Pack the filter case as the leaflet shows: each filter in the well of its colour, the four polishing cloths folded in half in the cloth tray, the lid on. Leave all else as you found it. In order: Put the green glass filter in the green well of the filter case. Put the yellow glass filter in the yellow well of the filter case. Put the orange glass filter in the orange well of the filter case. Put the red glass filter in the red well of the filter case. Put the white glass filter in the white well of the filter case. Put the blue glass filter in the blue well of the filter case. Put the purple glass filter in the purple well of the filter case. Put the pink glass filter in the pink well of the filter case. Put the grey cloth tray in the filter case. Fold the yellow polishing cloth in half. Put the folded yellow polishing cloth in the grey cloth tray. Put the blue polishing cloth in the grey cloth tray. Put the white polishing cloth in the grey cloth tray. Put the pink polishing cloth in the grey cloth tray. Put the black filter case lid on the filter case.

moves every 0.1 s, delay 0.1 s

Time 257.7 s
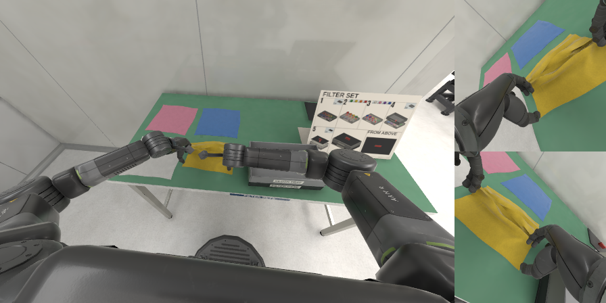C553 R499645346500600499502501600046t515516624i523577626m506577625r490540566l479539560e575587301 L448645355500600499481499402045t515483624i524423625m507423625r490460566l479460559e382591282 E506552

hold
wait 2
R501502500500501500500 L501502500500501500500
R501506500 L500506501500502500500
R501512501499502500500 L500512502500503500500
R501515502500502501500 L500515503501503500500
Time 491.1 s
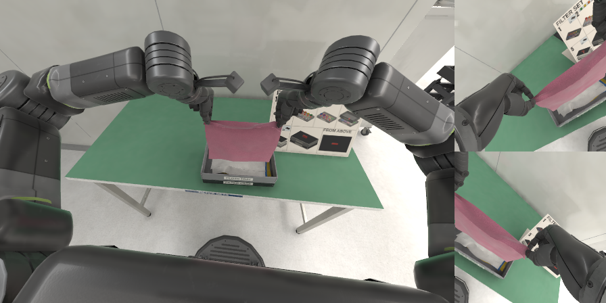C553 R536577335500600500497500600000t515549622i516563624m507545563r490543556l478542551e607559291 L482577338500600500485500401000t516453622i516439624m507455563r490458556l478458551e400545312 E506552

R500507495 L500507495
R500512492 L500511492
R501515490 L501512491
R501516489 L501514490
R500516490 L501514491
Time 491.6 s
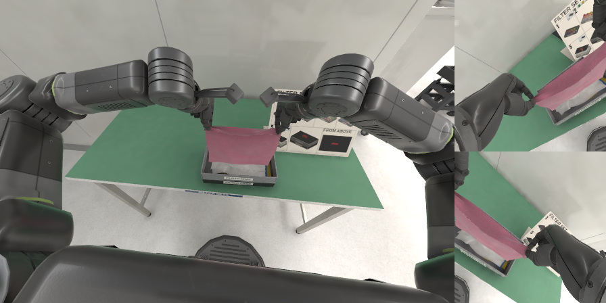C553 R536582332500600500497500600000t515549622i516563624m507545563r490543556l478542551e608562290 L482581335500600500485500401000t516453622i516439624m507455563r490458556l478458551e400547312 E506552

R500516491 L501515491
R500515492 L500514492
R500512493 L500512494
R500510495 L500509496
R500509497 L500508497
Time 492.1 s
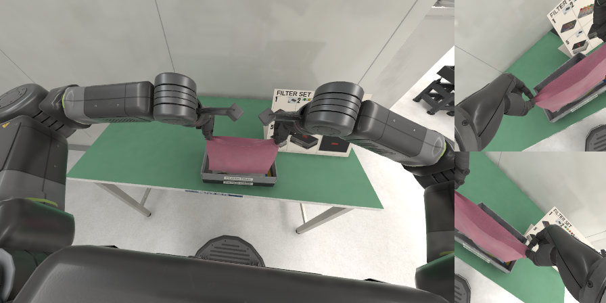C553 R536590328500600500497500600000t515549622i516563624m507545563r490543556l478542551e610566287 L482588332500600500485500401000t516453622i516439624m507455563r490458556l478458551e400551312 E506552

R500509498 L500508497
R500508499 L499509498
R500508499 L499509499
R500508503 L500508503
R500508507 L500507507
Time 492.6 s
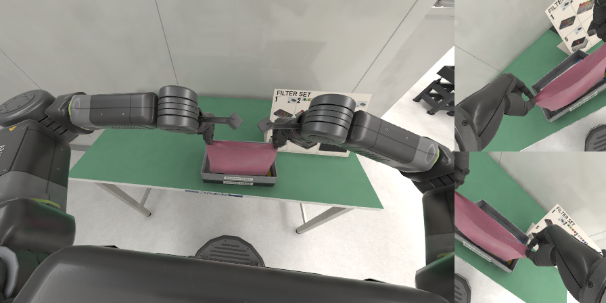C553 R536594328500600500497500600000t515549622i516563624m507545563r490543556l478542551e611569286 L482593332500600500485500401000t516453622i516439624m507455563r490458556l478458551e400554312 E506552

R500507510 L501506511
R501506511 L500506512
R501506512 L500506512
R501506512 L500507511
R500507512 L501508512e500502500
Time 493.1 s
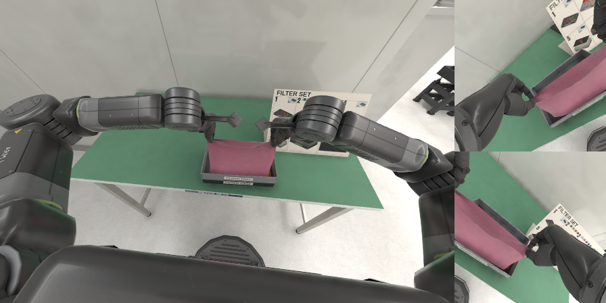C553 R536598334500600500497500600000t515549622i516563624m507545563r490543556l478542551e610571285 L483597338500600500485500401000t516453622i516439624m507455563r490458556l478458551e400556312 E506552

R500510512 L501510513e500502500
R500513513 L501512514
R501514514 L501514513
R501514515 L501514514501500500500
R501514514 L500514514
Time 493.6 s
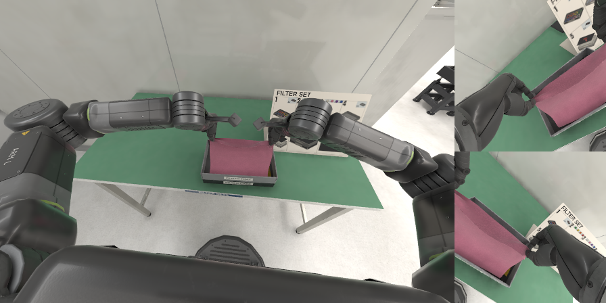C553 R537604340500600500497500600000t515549622i516563624m507545563r490543556l478542551e609574286 L483603344500600500485500401000t516453622i516439624m507455563r490458556l478458551e400559312 E506552

R501514514 L500514514
R501514513 L501514513
R501513513 L501513513
R500513512e497503502 L500513513
R500513513 L500512513
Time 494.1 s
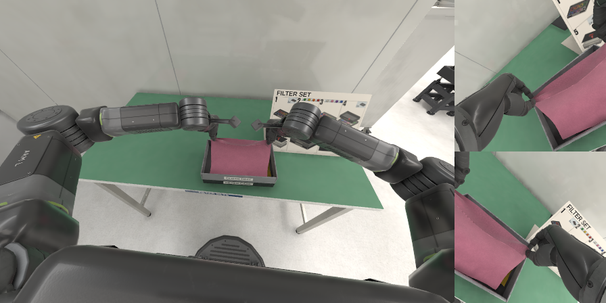C553 R537612348500600500497500600000t515549622i516563624m507545563r490543556l478542551e607577286 L484610351500600500485500401000t516453622i516439624m507455563r490458556l478458551e401563312 E506552

R501513512 L501513512
R501513512 L501513512
R501512512 L501513512
R501513512 L501513512
R500513512 L500513511
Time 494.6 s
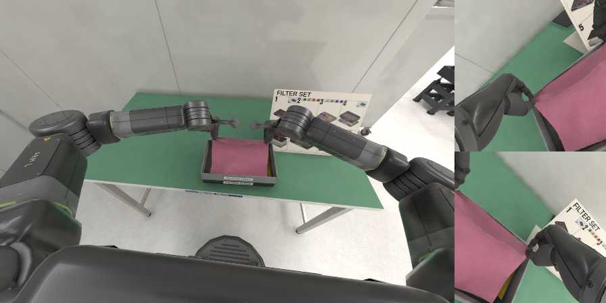C553 R538619355500600500497500600000t515549622i516563624m507545563r490543556l478542551e605579287 L484618359500600500485500401000t516453622i516439624m507455563r490458556l478458551e403566313 E506552

R500511510 L500511510e504501502
R500508507 L500507508e504500502
R500504503 L500503504
hold
L500499499
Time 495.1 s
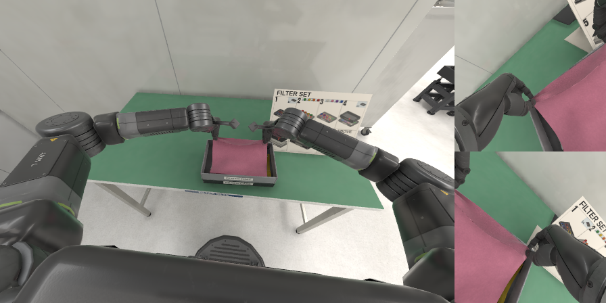C553 R538624359500600500497500600000t515549622i516563624m507545563r490543556l478542551e603581288 L484622363500600500485500401000t516453622i516439624m507455563r490458556l478458551e405567313 E506552

R500498499
hold
hold
hold
R500499500
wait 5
R499502497 L500502497
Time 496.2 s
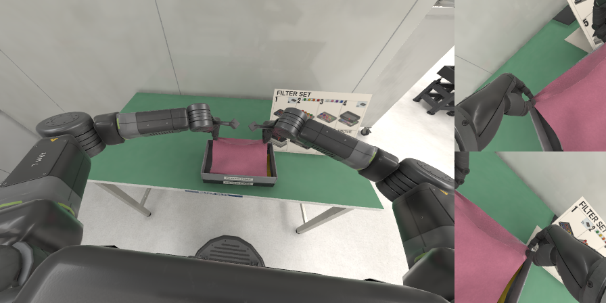C553 R538624359500600500497500600000t515549622i516563624m507545563r490543556l478542551e603581288 L484622363500600500485500401000t516453622i516439624m507455563r490458556l478458551e405568313 E506552

R499506495 L499506495
R499509492 L499509492
R499510490 L498510491499500500500
R499509486 L499509487
R499508484 L499508484
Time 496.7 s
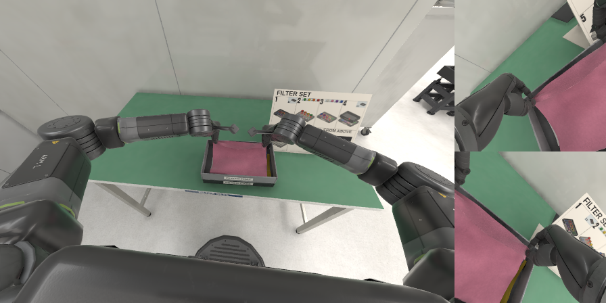C553 R537628356500600500497500600000t515549622i516563624m507545563r490543556l478542551e603583287 L484626360500600500485500401000t516453622i516439624m507455563r490458556l478458551e404569312 E506552

R499506482 L499506481
R499506480 L498506480
R499505480e507501493 L498506480
R499506481 L499506481
R499506483 L499506482
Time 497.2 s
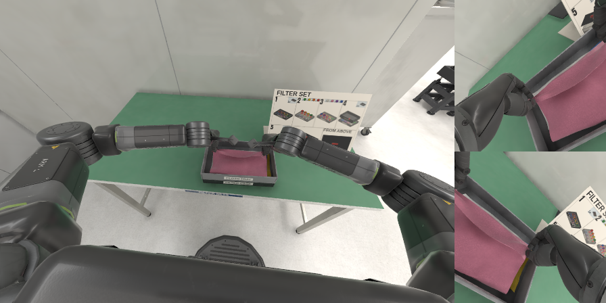C553 R537631348500600500497500600000t515549622i516563624m507545563r490543556l478542551e606585283 L483630351500600500485500401000t516453622i516439624m507455563r490458556l478458551e402572311 E506552

R499506483 L499506483e498502498
R499506483 L499506484
R499506483 L499506484
R499507483 L499506484
R499506485 L499506484
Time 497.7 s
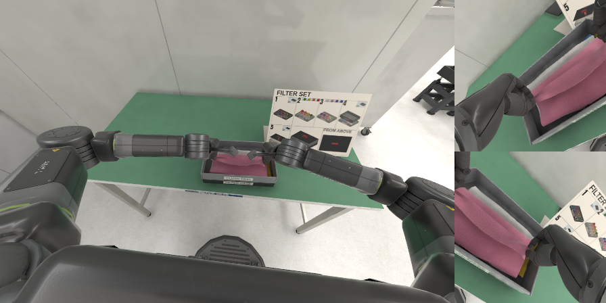C553 R536634340500600500497500600000t515549622i516563624m507545563r490543556l478542551e608587279 L483633344500600500485500401000t516453622i516439624m507455563r490458556l478458551e401574309 E506552

R499507487 L499507486
R499507490 L499508489
R499508494 L499509495
R500509499 L500508499
R500508502 L500508502
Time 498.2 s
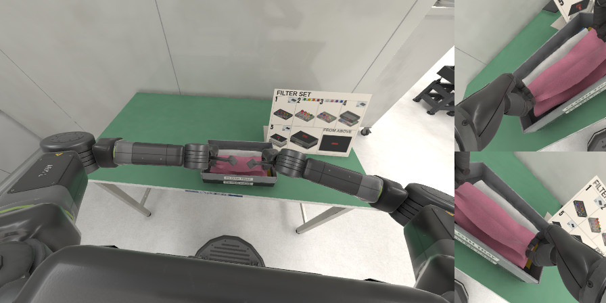C553 R536639335500600500497500600000t515549622i516563624m507545563r490543556l478542551e609589277 L482637339500600500485500401000t516453622i516439624m507455563r490458556l478458551e400577308 E506552

R500507502 L500507502
L500504501
R500501500
hold
R500499499
hold
